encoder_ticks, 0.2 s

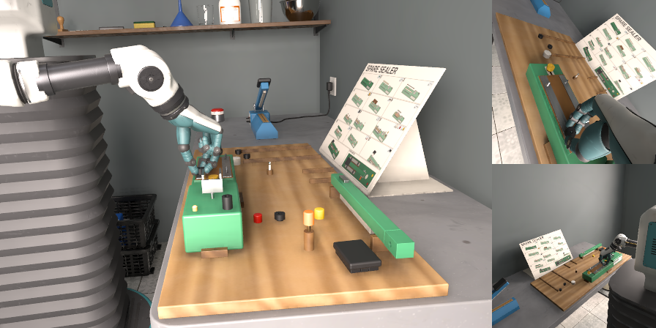R joints -7 40 107 53 -62 -22, 406 -351 91, -1 0 -100, 86 51 -1, 9, tips 14 34 124, 24 59 125, 6 58 124, -9 40 59, -21 40 54. Torso joints 397. Base. Camera 377 -1151 315, 15 95 -27, 99 -17 -5
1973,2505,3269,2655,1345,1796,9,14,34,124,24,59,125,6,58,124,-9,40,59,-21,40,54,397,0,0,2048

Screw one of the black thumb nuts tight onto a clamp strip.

1941,2419,3316,2389,1350,2090,0,19,63,111,21,45,119,5,44,118,-9,41,57,-21,41,52,397,0,0,2048
